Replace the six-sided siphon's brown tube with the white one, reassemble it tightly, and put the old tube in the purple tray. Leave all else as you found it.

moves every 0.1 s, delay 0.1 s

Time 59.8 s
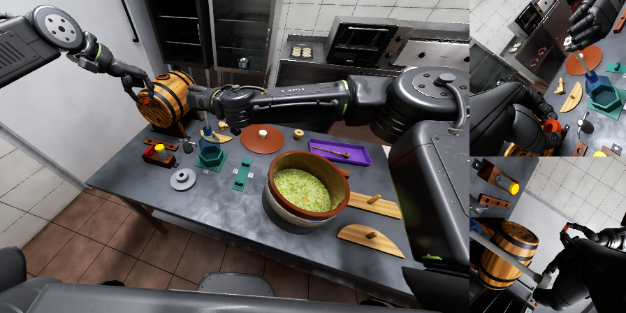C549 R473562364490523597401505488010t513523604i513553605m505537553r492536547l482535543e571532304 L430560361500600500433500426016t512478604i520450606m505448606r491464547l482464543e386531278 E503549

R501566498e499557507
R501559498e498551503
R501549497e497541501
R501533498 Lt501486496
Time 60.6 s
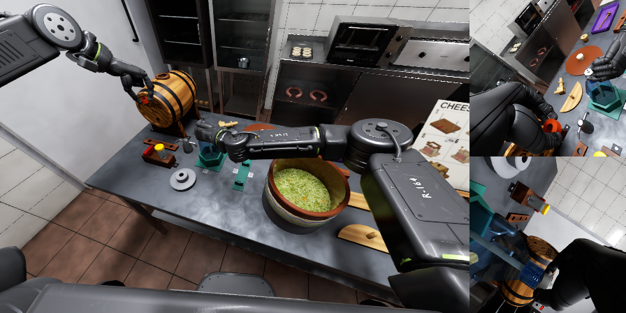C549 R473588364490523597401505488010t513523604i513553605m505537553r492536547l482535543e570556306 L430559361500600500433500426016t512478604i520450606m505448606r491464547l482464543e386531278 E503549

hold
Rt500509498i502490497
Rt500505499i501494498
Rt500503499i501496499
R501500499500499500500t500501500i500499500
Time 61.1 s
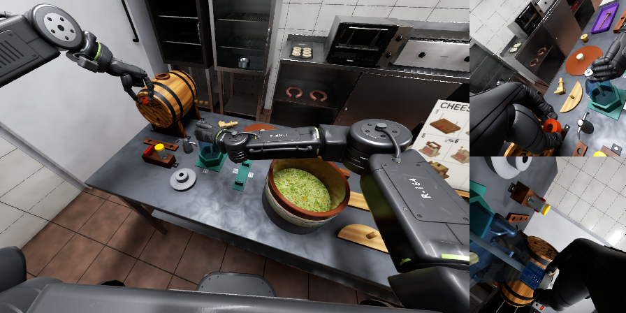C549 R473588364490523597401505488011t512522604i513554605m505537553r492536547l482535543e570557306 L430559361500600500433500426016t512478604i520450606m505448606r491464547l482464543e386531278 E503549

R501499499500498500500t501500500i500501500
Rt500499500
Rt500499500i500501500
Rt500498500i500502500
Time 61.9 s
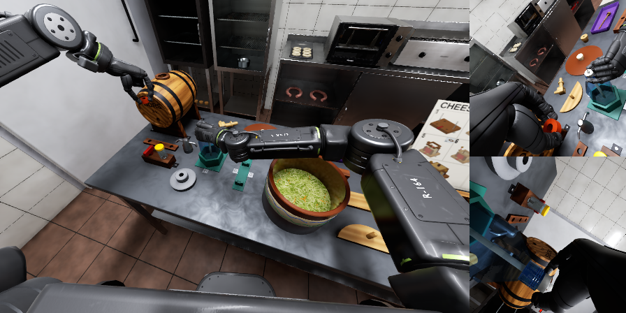C549 R473588363488523596401505487021t512516604i512562606m505537554r492535548l482534544e571556306 L430559361500600500433500426016t512478604i520450606m505448606r491464547l482464543e386531278 E503549

R504490474m500500505l500499505 L503499499
R510483466498501500500r500500502 L511502499500497500500
R519475461497500501500m500500503 L522506500500493500500
R532467462494499500500r500500502 L541514501500486500500
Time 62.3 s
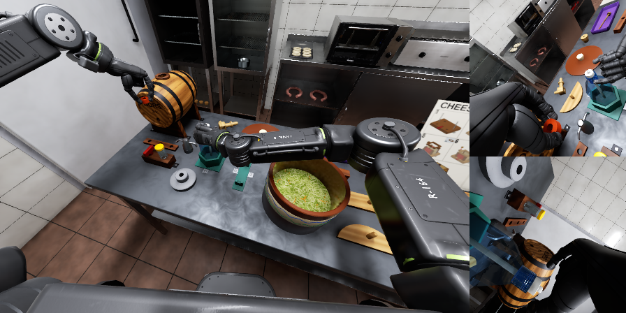C549 R474586357489524596401505487036t512506604i512573605m505537561r492534553l482533549e574555305 L431559361500600500433500426016t512478604i520450606m505448606r491464547l482464543e386530278 E503549

R545462466491497500500e547456479 L557520503500480500500e518486518
R553458471489496500500r500500502l500500501e554448470 L570524504500476500500
R558457473487496500500 L575525504500475500500
R559457475487496500500 L571525503500477500500
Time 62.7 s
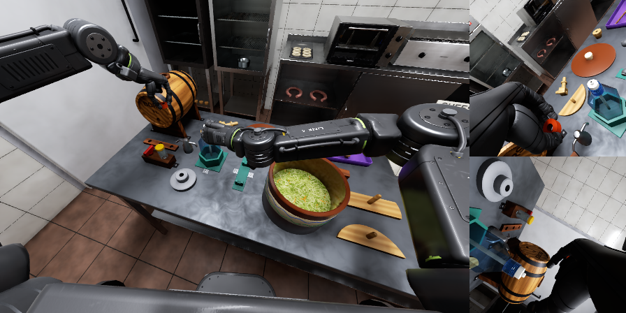C549 R486576346487531594401504485036t512506604i513573605m505537562r492534555l482532550e587543300 L446565363500600499448499415016t512478604i520450606m505448606r491464547l482464543e390527282 E503549

R556459476487496500500 L563525502501481500500
R546465480489497501500 L550523501501487499500
R534472484492498501500 L537521501501492499500
R520482490495499501500 L525516500
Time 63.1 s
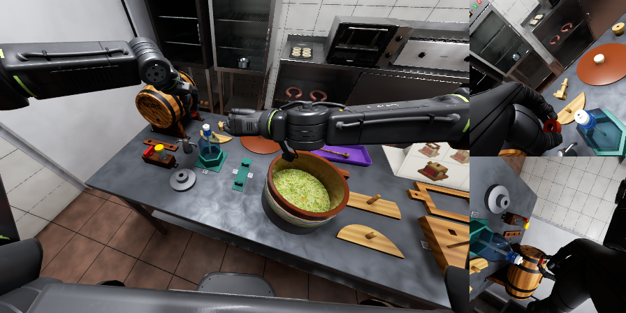C549 R502564339483543588402502480036t512506604i513573605m505537562r492534556l482532550e602527285 L466574364499600499468499405016t512478604i520450606m505448606r491464547l482464543e401523292 E503549

L515512500
L508507500
R501498499 Lt502486496i499505498
hold
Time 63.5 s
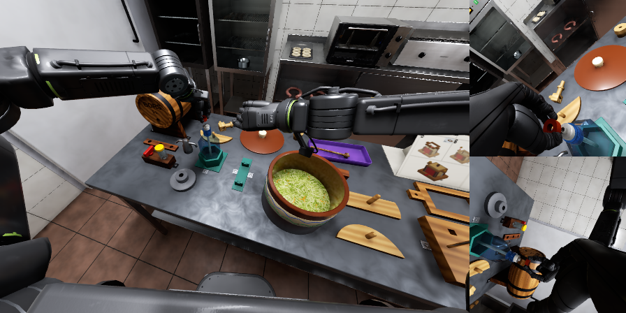C549 R508560337482547586402500479036t512506604i513573605m505537562r492534556l482532550e606522279 L473578364500600500471500404016t512478604i520450606m505448606r491464547l482464543e406523296 E503549

hold
hold
hold
hold
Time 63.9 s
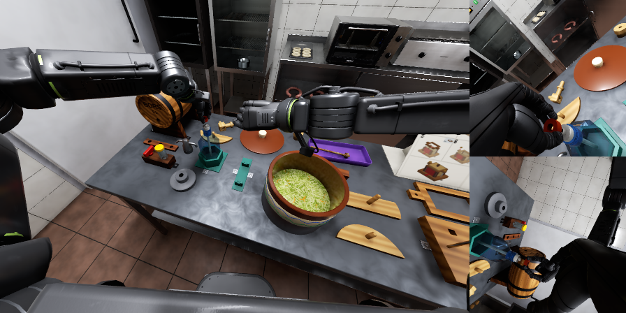C549 R508560337482547586402500479036t512506604i513573605m505537562r492534556l482532550e606522278 L473579365500600500471500404016t513478605i520450605m505448606r491464547l482464543e406523296 E503549

R499500499 L499499499
R499501499
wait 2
Lt499486496m500509496
hold
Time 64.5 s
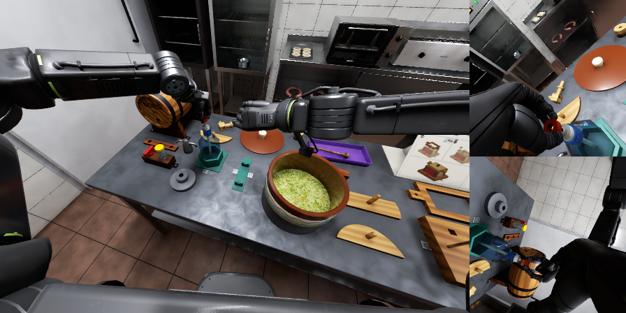C549 R508560337482547586402500479036t512506604i513573605m505537562r492534556l482532550e606522279 L473578365500600500471500404016t513478605i520450605m505448606r491464547l482464543e406523296 E503549

hold
L500502499
R500499499 L500504499499500501500
L501508499498500501500
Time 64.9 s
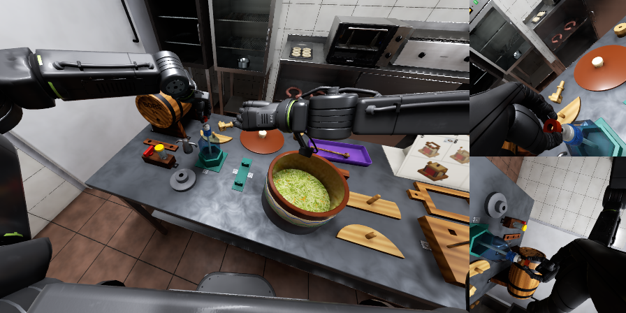C549 R508561337482547586402500479036t512506604i513573605m505537562r492534556l482532550e606522279 L473579365500600500471500404016t512478604i520450605m505448606r491464547l482464543e406523296 E503549

L502510499498500502500
L502510499e506501504
L501509499499501501500e505501503
L500508499
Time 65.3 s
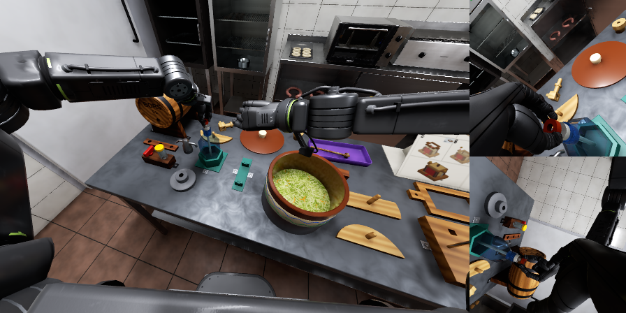C549 R508560337482547586402500479036t512506604i513573605m505537562r492534556l482532550e606522279 L473582365499600498471497404016t512478604i520450605m505448606r491464547l482464543e408524297 E503549

L500506499
L500505499
L500504499
hold
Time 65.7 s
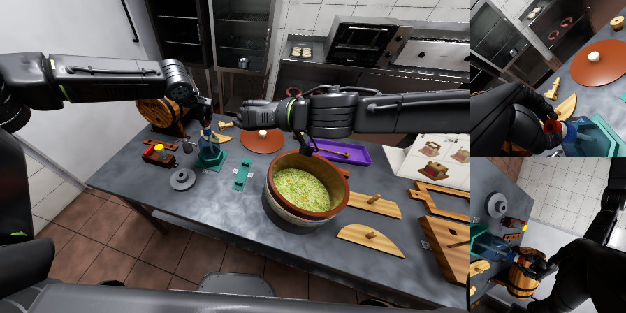C549 R508560337482547586402500479036t512506604i513573605m505537562r492534556l482532550e606522279 L473584365499600497470497405016t512478604i520450605m505448606r491464547l482464543e408524297 E503549

hold
hold
hold
hold
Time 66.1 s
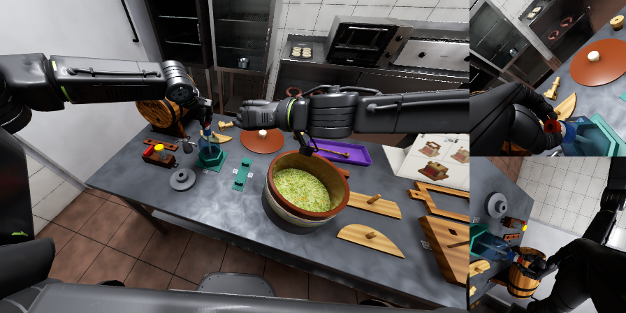C549 R508560337482547586402500479036t512506604i513573605m505537562r492534556l482532550e606522279 L473584365498600497470497405016t512478604i520450605m505448606r491464547l482464543e408524298 E503549

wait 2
L500500499500498500500t500493498i500502499m500505498
Lt499500500i500501500m500501500
L500499499500498500500t500501500i500499500m500499500
Lt500501500i500498500m500498500
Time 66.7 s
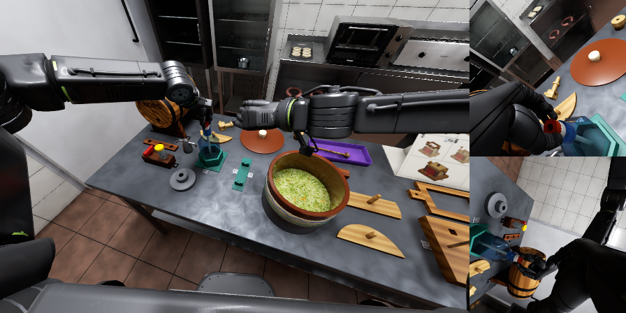C549 R508560337482547586402500479036t512506604i513573605m505537562r492534556l482532550e606522279 L473584365499600497472497404018t512479604i520450605m505447606r491464547l482464543e408524298 E503549

Lt500501500i500497500m500498500
Lt500502500i500497500m500497500
L500494498t500507500i500489500m500491500r500500502l500502502
L498488499t501512500i500485500m500486499r500501503l500501502
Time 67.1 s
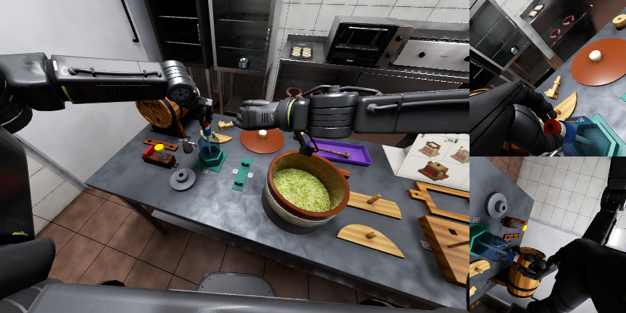C549 R508560337482547586402500479036t512506604i513573605m505537562r492534556l482532550e606522279 L473584365499600497472497404022t512481605i520447605m505445606r491464547l482464543e408524298 E503549

L491481503500501500500t501516500i500482500m500483499r500502506l500501503
L481478508500502500500t500515500i500484500m500485500
L464484516t500508500m500491500r500500503l501502503
L450496522r500500502l501501503e482510492
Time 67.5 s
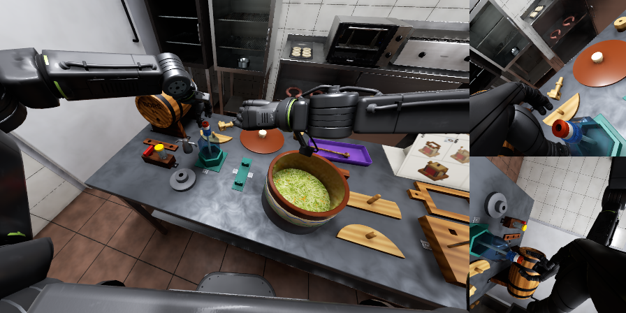C549 R508560337482547586402500479036t512506604i513573605m505537562r492534556l482532550e606522279 L471580366499600497472497404057t513497605i520427606m506427605r491466552l481466546e407523296 E503549

L445517524501499500500l501501503e482517494
L448537522501498500500r500500502e484523497
L454554519502497499500e487530501
L461563516502497499500l500500501e491531503
